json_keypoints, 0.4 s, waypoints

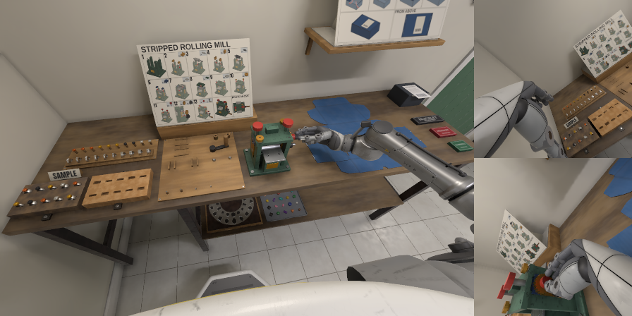R 570 -318 118, -2 100 1, 94 2 -35, 8, tips 17 39 134, 26 61 136, 7 64 136, -11 43 71. L 435 516 446, 0 0 -100, -100 0 0, 104, tips 9 10 133, 25 -112 135, 6 -113 135, -11 -113 131. Base. Head -9 51. Camera 128 -12 600, 61 -10 -78, -16 -99 0
{"right": {"points": [572.3, -437.6, 117.2, 557.2, -317.9, 122.7, 583.3, -317.4, 113.1], "thumb": [16.5, 38.6, 134.5], "index": [26.0, 61.4, 135.9], "middle": [6.8, 63.8, 135.5], "ring": [-10.6, 43.4, 70.9]}, "left": {"points": [435.0, 516.0, 565.6, 373.0, 515.9, 445.7, 496.7, 515.9, 445.5], "thumb": [8.8, 9.9, 133.1], "index": [24.9, -112.5, 134.8], "middle": [6.5, -112.5, 135.3], "ring": [-11.4, -113.3, 131.3]}, "base": [0.0, 0.0, 0.000], "head": [-0.158, 0.897]}

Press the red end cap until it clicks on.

{"right": {"points": [571.7, -434.1, 117.4, 560.3, -314.3, 121.5, 579.0, -314.0, 114.6], "thumb": [17.8, 44.6, 134.5], "index": [26.0, 54.9, 135.9], "middle": [6.8, 56.7, 135.6], "ring": [-10.6, 43.4, 71.1]}, "left": {"points": [435.0, 516.3, 565.6, 372.9, 516.0, 445.7, 496.6, 516.1, 445.4]}}
